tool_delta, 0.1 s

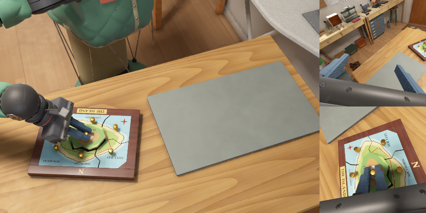R -203 857 483, 61 79 3, -7 9 -99, 12. L 386 452 692, -22 47 -86, -81 40 43, 110. Camera 913, 0 83 56, 100 0 0

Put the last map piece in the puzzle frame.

R498501503500500500488 L500500500500500500500
